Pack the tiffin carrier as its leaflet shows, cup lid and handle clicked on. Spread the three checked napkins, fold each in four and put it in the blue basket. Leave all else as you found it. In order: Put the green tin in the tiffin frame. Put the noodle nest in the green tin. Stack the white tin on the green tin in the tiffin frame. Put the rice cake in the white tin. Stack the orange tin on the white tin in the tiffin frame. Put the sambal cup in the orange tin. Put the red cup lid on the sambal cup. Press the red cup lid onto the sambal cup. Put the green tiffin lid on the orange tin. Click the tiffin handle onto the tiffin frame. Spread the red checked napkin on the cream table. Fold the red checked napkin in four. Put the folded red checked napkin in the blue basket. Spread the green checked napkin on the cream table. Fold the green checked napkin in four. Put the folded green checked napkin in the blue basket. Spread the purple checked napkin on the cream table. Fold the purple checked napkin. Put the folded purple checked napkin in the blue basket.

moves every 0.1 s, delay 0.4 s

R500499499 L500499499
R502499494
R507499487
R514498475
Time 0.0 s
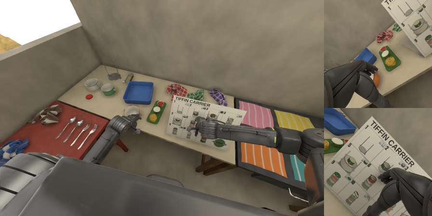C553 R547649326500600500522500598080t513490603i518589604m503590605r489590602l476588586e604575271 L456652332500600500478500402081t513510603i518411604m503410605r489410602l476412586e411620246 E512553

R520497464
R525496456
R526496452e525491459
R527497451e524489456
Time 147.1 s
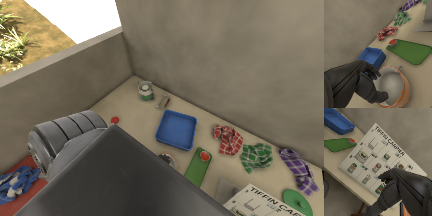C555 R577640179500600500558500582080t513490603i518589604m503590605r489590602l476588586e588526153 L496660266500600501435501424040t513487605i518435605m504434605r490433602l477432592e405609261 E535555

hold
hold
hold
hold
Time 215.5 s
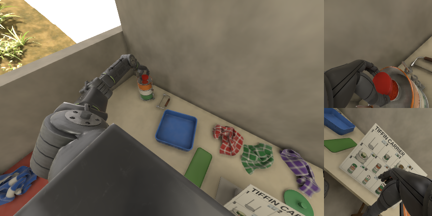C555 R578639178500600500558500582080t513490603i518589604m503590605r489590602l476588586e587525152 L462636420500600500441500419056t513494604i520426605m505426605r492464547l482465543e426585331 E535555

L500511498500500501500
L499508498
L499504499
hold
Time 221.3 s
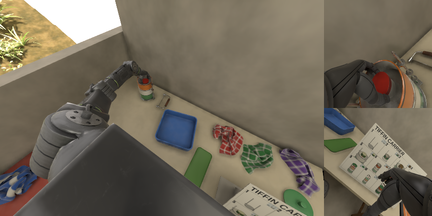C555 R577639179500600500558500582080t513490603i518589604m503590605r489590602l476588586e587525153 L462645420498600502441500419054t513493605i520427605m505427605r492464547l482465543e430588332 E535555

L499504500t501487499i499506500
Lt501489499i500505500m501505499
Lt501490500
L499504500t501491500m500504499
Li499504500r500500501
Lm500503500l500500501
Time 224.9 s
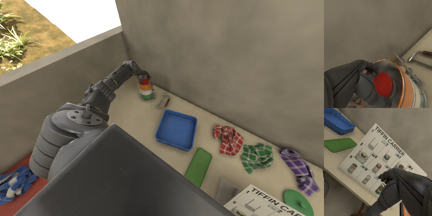C555 R578639178500600500558500582080t513490603i518589604m503590605r489590602l476588586e587525152 L461645419498600501441500420066t513500604i520421605m506422605r492465552l482466547e429588331 E535555

Lm499494500r500501502l501501503
Ll501501502
hold
hold
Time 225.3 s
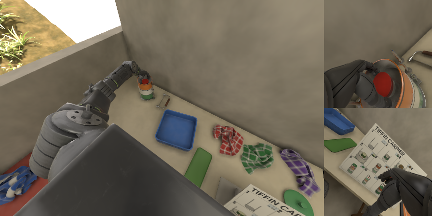C555 R578639178500600500558500582080t513490603i518589604m503590605r489590602l476588586e587525152 L461645419498600501441500420067t513500604i520421605m505421605r492465554l481466548e429588331 E535555

L501498500
L501496500m500496499
L500490499499500500500
L500485499499500499500m500497499
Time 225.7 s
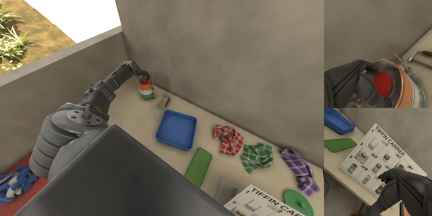C555 R578639178500600500558500582080t513490603i518589604m503590605r489590602l476588586e587525152 L461645419498600501441500420068t513500604i520421605m505419606r492466555l482467550e429588331 E535555

L500480499
L500479499499500498500
L500482499m500503500
L500486499m500504500
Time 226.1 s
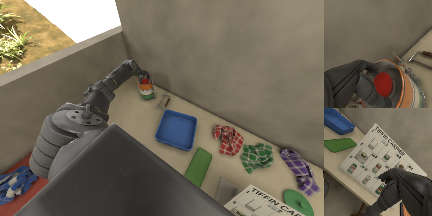C555 R578639178500600500558500582080t513490603i518589604m503590605r489590602l476588586e587525152 L461643419498600501441499420068t513500604i520421605m505418605r492466555l482467550e428587331 E535555

hold
L499495499m500502500
hold
hold
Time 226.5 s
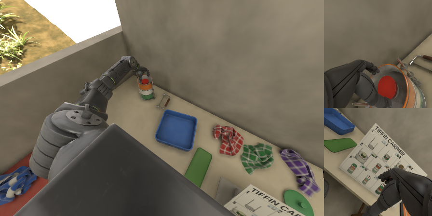C555 R578639178500600500558500582080t513490603i518589604m503590605r489590602l476588586e587525152 L462637419499600500441499420068t513500604i520421605m505419605r492466555l482467550e426585331 E535555

hold
L500501499t500495500i500504500m500503500
L500503499t500493500i500506500m500506500
L500506499t500493500i500506500
L500509500t500493500i500506500m500505500
L499510500t500494500i500506500m500505500
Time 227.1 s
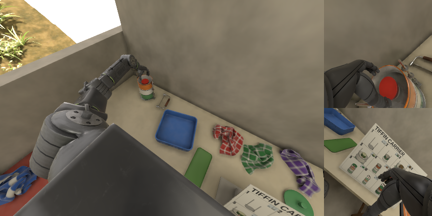C555 R578639178500600500558500582080t513490603i518589604m503590605r489590602l476588586e587525152 L462636419499600500441499420067t513500604i520421605m505421605r492466555l482467550e425585331 E535555

L500510500500500499500t499495500i500505500m500505500
L500509499t499495500i500505500m500505500
L499507499t500496500i500505500m500505500
L499504499501500500500t500496500i500505500m500504500
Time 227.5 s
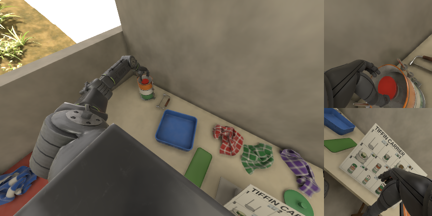C555 R577639178500600500558500582080t513490603i518589604m503590605r489590602l476588586e587525152 L462638419499600500441499420051t513492604i520429605m505427605r492466555l482467550e427586331 E535555

Lt500496500i500505500m500504500
Lt500496500i500505500m500504500
Li500504500m500504500
Lt500497500i500504500m500504500
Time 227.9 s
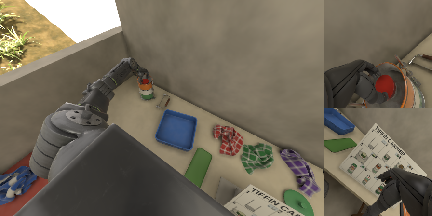C555 R577639178500600500558500582080t513490603i518589604m503590605r489590602l476588586e587525152 L462641419500600499441500420039t513486604i520435605m505434605r492466555l482467550e428587331 E535555

Lt500497500i500504500m500504500
Lt500497500i500504500m500504500
Lt500497500i500505500m500504500
Lt500496500i500505500m500504500
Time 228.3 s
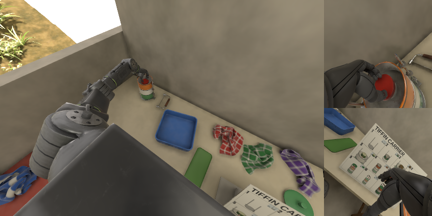C555 R577639178500600500558500582080t513490603i518589604m503590605r489590602l476588586e587525152 L462642419500600500441500420030t513482604i520441605m505438605r492466555l482467550e428587331 E535555

Li500505500m500504500
Lt500496500i500505500m500504500
Lt500496500i500505500m500504500
Lt500496500i500505500m500504500
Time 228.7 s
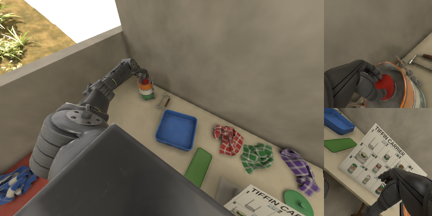C555 R577639178500600500558500582080t513490603i518589604m503590605r489590602l476588586e587525152 L462642419500600500441500420022t513479604i520446605m505443605r492466555l482467550e428587331 E535555

L500500499t500496500i500505500m501504500
L500501499t500496500i500505500m501504500
L500502499t500496500i500504500m500504500
L499502499t500496500m500504500
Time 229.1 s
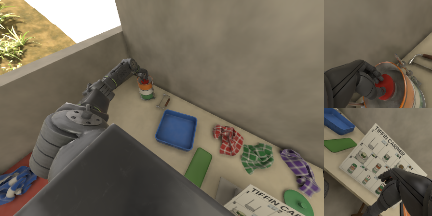C555 R577639178500600500558500582080t513490603i518589604m503590605r489590602l476588586e587525152 L462642419500600500441500420012t513475604i520452605m505448605r492466555l482467550e428587331 E535555

L499502499t500496500m500504500
L499502499t500496500m500504500
L500502499t500496500m500504500
L500502499m499500500
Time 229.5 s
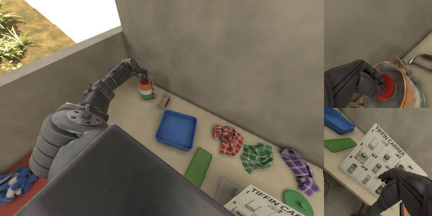C555 R577639178500600500558500582080t513490603i518589604m503590605r489590602l476588586e587525152 L462642419500600500441500420002t513470604i520457606m505453605r492466555l482467550e428587331 E535555

L500499499t501491497i498505498m499504498r500500499
Lt502481492i497510496m499508496r500500497l500500498
Lt504473486i496514494m499513493
Lm499511493l501500498
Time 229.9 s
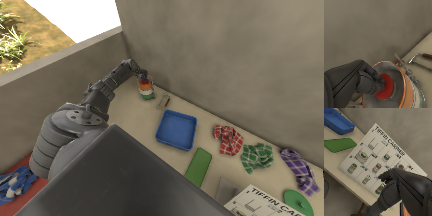C555 R578639178500600500558500582080t513490603i518589604m503590605r489590602l476588586e587525152 L462643419500600500441500420000t513467605i520458606m505457605r492466555l482467550e428587331 E535555

L499499499r500500498l501499498
L499499499t503479487i497512494m498509494r500500498
Lt502481489i498511495m498508495r500500498l500500498
Lt500490494i500506497m498504498r500500498l500500498
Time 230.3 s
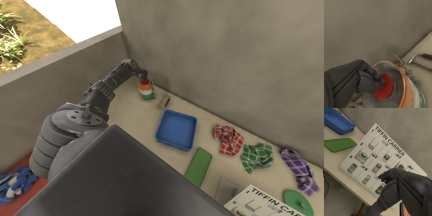C555 R577639178500600500558500582080t513490603i518589604m503590605r489590602l476588586e587525152 L462643419500600500441500420000t512461603i519460605m505460604r492466553l482467548e428587330 E535555

L500500499t499498498i501502499m497500500r500500498
L500503499t499502499i503501500m497497501r500500498l500500498
L500505499m499497501r500499499l500499499
L500507499m500498501r499499500l500499500
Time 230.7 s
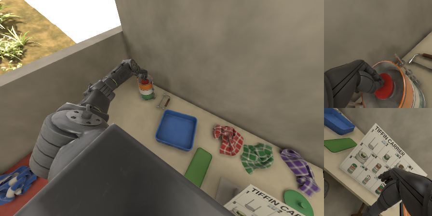C555 R577639178500600500558500582080t513490603i518589604m503590605r489590602l476588586e587525152 L462643419500600500441500420000t513462603i518458606m507460604r492466551l483467546e428587331 E535555

L500508499l500499501
L500508499r500500501
L499509499m500499501r500500501l500500501
L499509499m500499501r500500501
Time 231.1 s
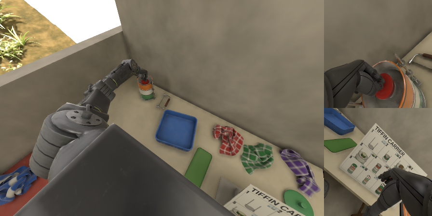C555 R578639178500600500558500582080t513490603i518589604m503590605r489590602l476588586e587525152 L462643419500600501441501420000t512464602i521459605m504458605r492466549l482466544e429587331 E535555

L499510499
Lm500499501
hold
L499511499t501498500m500499501
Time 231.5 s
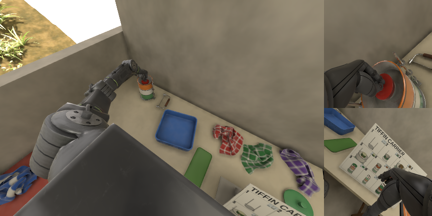C555 R577639178500600500558500582080t513490603i518589604m503590605r489590602l476588586e587526152 L462644420501600501441501420000t512465602i520460605m504459604r492465550l482466545e429588332 E535555

hold
Lm501500501
Ll501501501
Lt502491497i499501499m500503499r500500501
Lt503481492i498506497m499507496r500499500
Lt504474487i496510495m499511493r500499498l500499499
Li496510495l500500498
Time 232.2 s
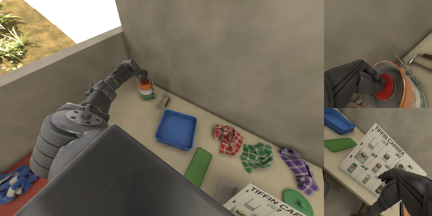C555 R577640179500600500558500582080t513490603i518589604m503590605r489590602l476588586e587526153 L462644420501600501441502420000t512465603i520461605m504459604r492465550l482466546e430588332 E535555

Lt504482490m501508495l500500498
Lr500499498l500499498
Li496510495l500499499
L499502502500500500500t503483490l500499499
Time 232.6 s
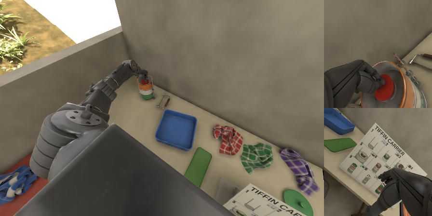C555 R577640179500600500558500582080t513490603i518589604m503590605r489590602l476588586e587525153 L462644420501600501441502419000t513456600i520462604m504462603r492464549l482466545e430588332 E535555

L498503501499500500500t502488493i497507497m500501500r500499498l500499498
L498505499t500496498i499503499m500497503
L497504497499501501500t499504501i501498501m500493505
L497501497t499506502i502498501m500492506r500501500l500500501
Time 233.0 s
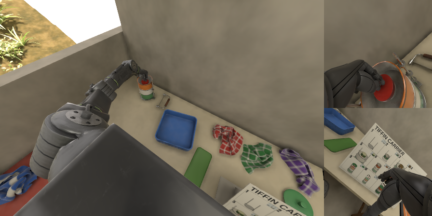C555 R577639179500600500558500582080t513490603i518589604m503590605r489590602l476588586e587525153 L462644420501600501441502419000t513456600i520462604m504467600r492464548l482465543e430588332 E535555

L499500498t498506501r500501502l501501502
Li501499500m499492505r500502503l501501503
Lr500501503
Ll500501502
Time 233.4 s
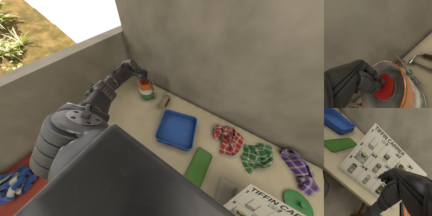C555 R578639178500600500558500582080t513490603i518589604m503590605r489590602l476588586e587525152 L462644420501600501440501420000t513458601i521460605m504467600r492463546l481464542e429587331 E535555

Lt497505501i501498501r500500501
Lr500500501
L499499499t496506501i502497501m499491506
L499495499500499500500t496518503i504487503m499479508r500500502l500500501
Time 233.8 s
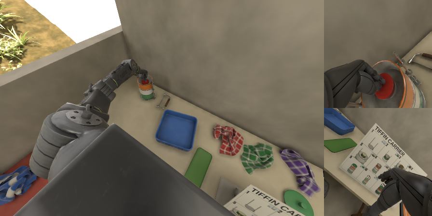C555 R577639178500600500558500582080t513490603i518589604m503590605r489590602l476588586e587525152 L462643419500600500440500420000t513459600i521461605m504467600r492465550l482466545e429587331 E535555

L499492499t495535503i504470503m498463508r500502503l501501503
L499492499t496541502i501463501m497456506r500501503
Lt499531500i499470499m501474500r500501503l500501503
Lt501516499i498481498m502484498
Lt501506500i498489498m502493498r500500502
Lt501501501
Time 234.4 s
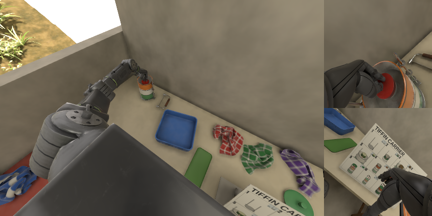C555 R577639178500600500558500582080t513490603i518589604m503590605r489590602l476588586e587525152 L462642419500600500441500420026t510481604i525443608m503442608r492466552l482467547e428587331 E535555

Lt501500501i498498499m501499499
hold
L500499499t501500500i499500499
Lt501500500i500498499
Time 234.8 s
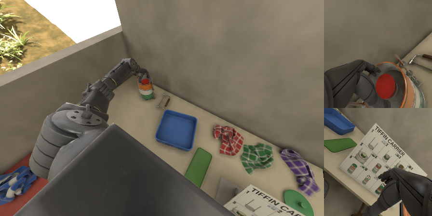C555 R577639178500600500558500582080t513490603i518589604m503590605r489590602l476588586e587525152 L462641419500600500441500419071t510503603i522418607m504419606r492466555l482468550e428587331 E535555

Li500497498
Lt501500501i499497498
Li499497498
Li500497498
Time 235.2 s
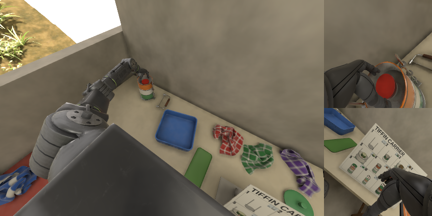C555 R577639178500600500558500582080t513490603i518589604m503590605r489590602l476588586e587525152 L462641419500600500441500419069t512503604i520422607m505419606r492466556l482468550e428587331 E535555

Li500497498
Li501496498
Li500496498
Li500496498
L499501499i500497498
L499504500i501497498
L499506500i501497498
L500508499i501496498
L500509499i500496498
L500510499i500496498
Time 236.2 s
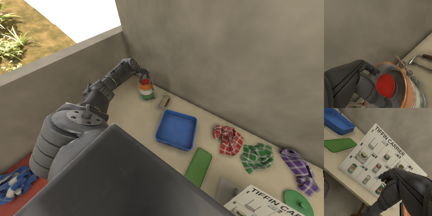C555 R577639178500600500558500582080t513490603i518589604m503590605r489590602l476588586e587525152 L462642419500600500441500419069t512502605i519422607m505419606r492466556l482468550e428587331 E535555

L500508500i500496498
L499506500i500497498m500498499
Li500497498
Li500496497
